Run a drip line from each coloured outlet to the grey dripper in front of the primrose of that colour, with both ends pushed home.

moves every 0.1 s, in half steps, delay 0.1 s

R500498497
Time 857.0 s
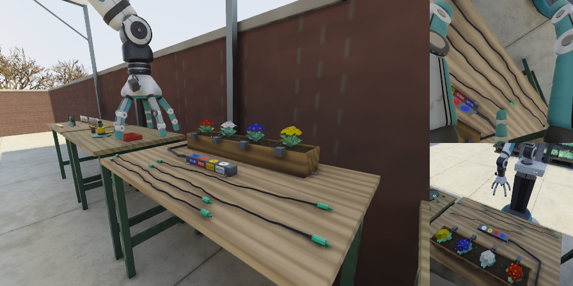C513 R447522390500600500427500569158t500410647i585472647m553573647r447573647l415472647e385389349

B502500500
B509500499
B517500499
B525499498
B533499498
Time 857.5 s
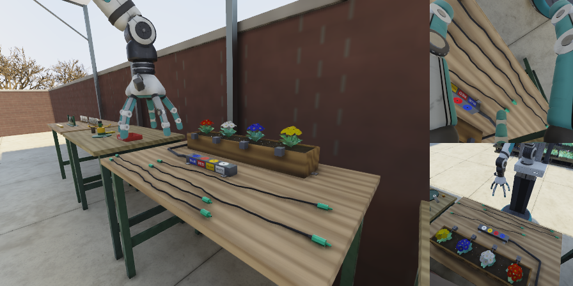C513 R451521394500600500428500569158t500410647i585472647m553573647r447573647l415472647e390389353

B539499498
B543499497
R500500500 B546499496
B549499497
B549499497
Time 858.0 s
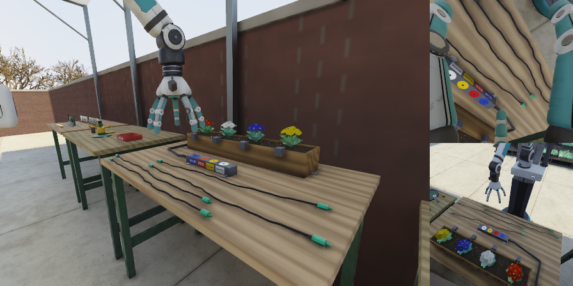C513 R470522410500600500428500570158t500410647i585472647m553573647r447573647l415472647e408389370

B547499497
B545499497
B541499497
B535499497
B529500498
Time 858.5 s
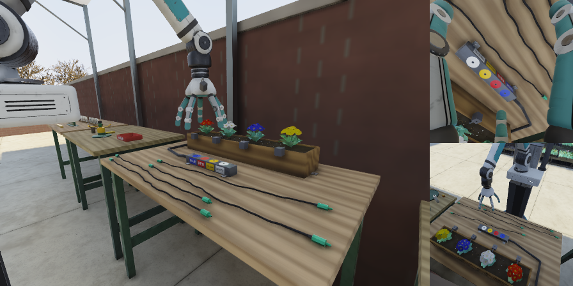C513 R488522426500600500429500571158t500410647i585472647m553573647r447573647l415472647e425389386

B522500499
B513500499
hold
hold
hold
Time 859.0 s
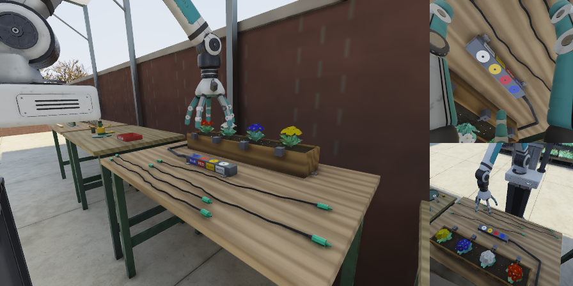C513 R493522429500600500429500571158t500410647i585472647m553573647r447573647l415472647e429389390

hold
hold
hold
hold
hold
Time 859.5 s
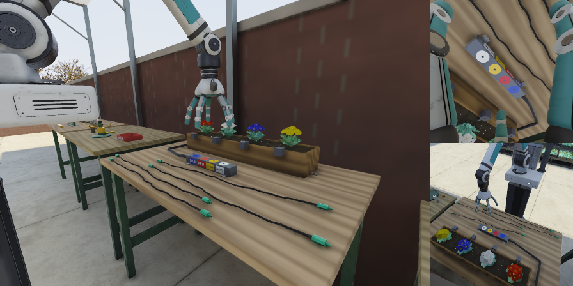C513 R493522430500600500429500571158t500410647i585472647m553573647r447573647l415472647e430389391

R492502501500508500500t500503500i497501500m498497500r502497500l503501500
R484506508500518500500t500507500i493502500m496494500r504494500l507502500
R476510512500528500500t500510500i491503500m494492500r506492500l509503500
R471512513500534500500t500511500i490503500m494492500r506492500l510503500
R469514515500536500500t500509500i490503500m494492500r506492500l510503500
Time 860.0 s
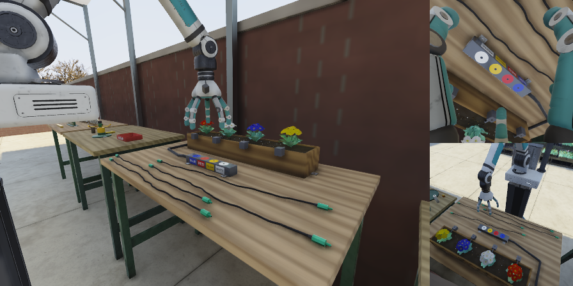C513 R488524432500600499445500583143t500421647i576475647m547564647r453564647l424475647e429389392

R468514516500536500500t500506500i490503500m494492500r506492500l510503500
R468514516500536500500t500505500i490504500m494491500r506491500l510504500
R468514516500538500500t500505500i490504500m494491500r506491500l510504500
R469514515500538500500t500506500i490504500m494491500r506491500l510504500
R468512516500536500500t500507500i490503500m493491500r507491500l510503500
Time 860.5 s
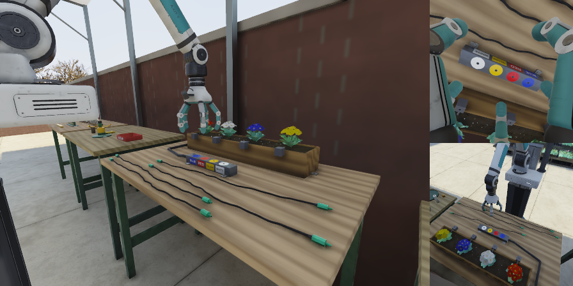C513 R479529437500600499478501598116t500430647i561481647m538552647r462552647l439481647e427389396

R468512516500536500500t500508500i489503500m493491500r507491500l511503500
R468514516500538500500t500509500i489503500m493491500r507491500l511503500
R469514515500538500500t500509500i489503500m493491500r507491500l511503500
R469514515500536500500t500509500i489504500m493491500r507491500l511504500
R468514516500536500500t500509500i489504500m493490500r507490500l511504500
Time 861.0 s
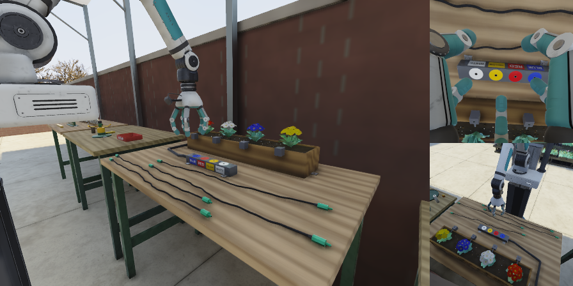C513 R471533442500600498514502599086t500443647i546485647m528539647r472539647l454485647e425390399

R469514515500538500500t500509500i488504500m493490500r507490500l512504500
R469514515502538501500t500510500i489503500m494491500r506491500l511503500
R469514515502536501500t500511500i494502500m497495500r503495500l506502500
R468514516500536500500t500511499i496501499m497496499r503496499l504501499
R468514516500538500500t500511499
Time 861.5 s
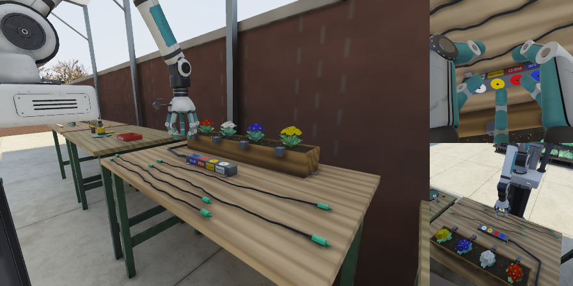C513 R462537448499600498548502588058t500459647i533489647m521528647r479528647l467489647e423392404

R469514515500538500500t500503499i494502498m496495498r504495498l506502498
R469516515502536501500i499500500m499500500r501500500l501500500
R469516515502536501500t500502500m500501500
R469516515499538502500t500502500i499501500m499499500r501499500l501501500
R469516515499538502500t500507498i492503497m495492497r505492497l508503497
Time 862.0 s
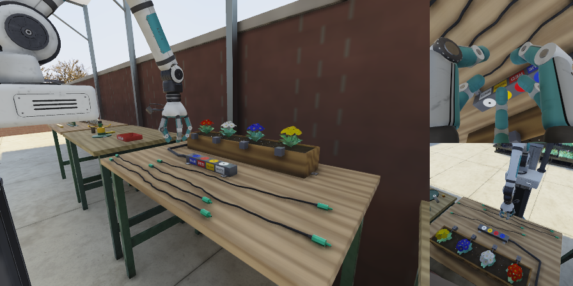C513 R453542453498600498576502565050t500465646i530490646m518526646r482526646l470490646e422394409

R469516515502536501500t500501500i501500500m501501500r499501500l499500500
R469516515502536501500i501500500m501500500r499500500l499500500
R471516516500538500500t500499502i505498502m504505502r496505502l495498502
R471516516500538500500
R469518515502536501500
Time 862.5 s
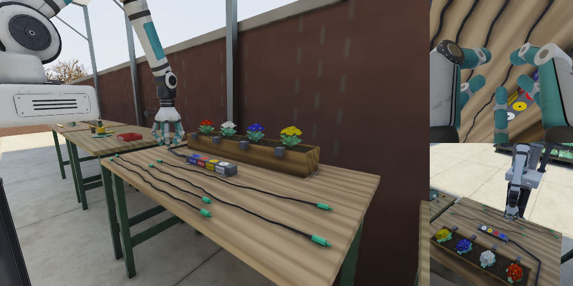C513 R445547458498600499594503533049t500466647i530490646m519526646r481526646l470490646e420396414

R469518515502536501500
R469518515500538500500
R469518515500538500500
R469518515502536501500
R469518515502536501500
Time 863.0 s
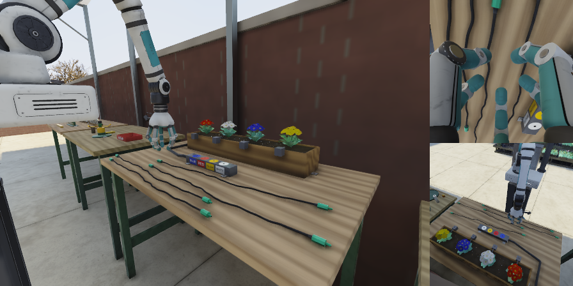C513 R436553463497600500600503498051t500467647i531490647m520527647r480527647l469490647e417400420

R472518514502538501500
R471520516502538501500
R469520515500536500500
R469520515500536500500
R471522513502538501500
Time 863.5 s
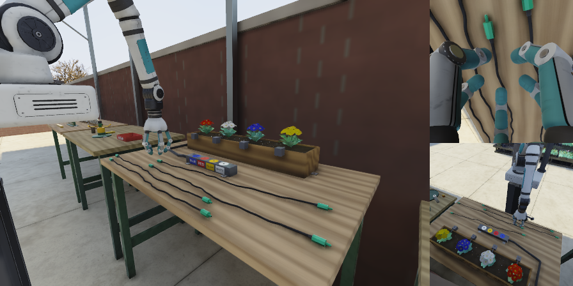C513 R428559468497600501593503463051t500467647i531490647m520527647r480527647l469490647e414404426

R471522513502538501500
R472524514502536501500
R473526513502534501500
R477530511502532501500
R486532505500524500500
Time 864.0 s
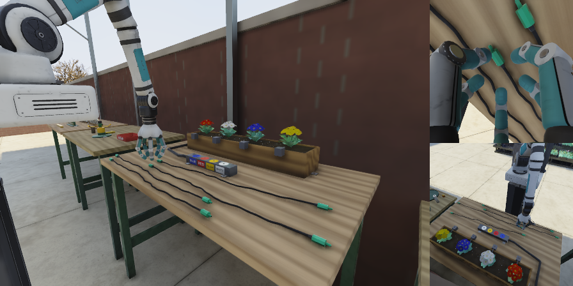C513 R420567472497600503575504434051t500467647i531490647m520527647r480527647l469490647e411410433

R494534501500514500500
R498520499
hold
R501498496
hold
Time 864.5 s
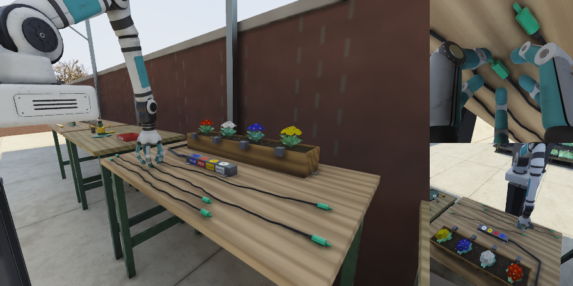C513 R420571472497600503570504429051t500467647i531490647m520527647r480527647l469490647e411413436

hold
hold
hold
R498496496
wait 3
Rt500492501i497501501m502503500r498503500l503501501
hold
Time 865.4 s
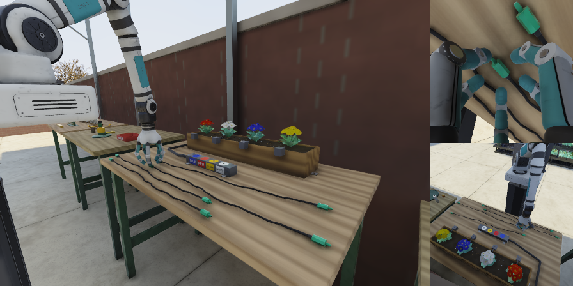C513 R419571472497600503570504429051t500466647i531490647m520527647r480527647l469490647e411413436

Rt500493500m502503500r498503500
Rt500493500i497501501m502503500r498503500l503501501
Rt500493500i497501501l503501501
Rt500492500
Rt500492500i497501501l503501501
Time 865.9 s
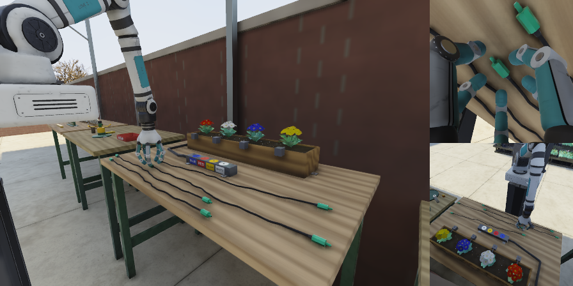C513 R419571472497600503570504429066t500454648i527491649m523531647r477531647l473491648e411413436

Rt500492499i497501500l503501500
Rt500492499i497501500l503501500
Rt500493499i497501500l503501500
Ri497501500l503501500
Ri497501500l503501500
